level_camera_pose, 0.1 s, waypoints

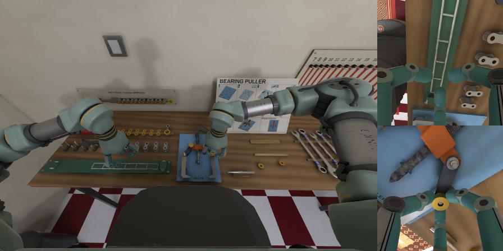R 113 515 310, 0 100 0, 92 0 39, 19, tips 0 -17 146, 16 9 146, -15 9 147. L -262 467 261, 0 100 0, -62 0 79, 24, tips 0 20 133, 17 -10 133, -17 -10 133. Base. Head 0 46. Camera 567, 0 73 69, 100 0 0
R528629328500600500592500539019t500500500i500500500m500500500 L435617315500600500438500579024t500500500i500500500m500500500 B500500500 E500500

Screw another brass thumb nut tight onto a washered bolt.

R528628327500600500578500437005t500510496i487496494m511491494 E502500
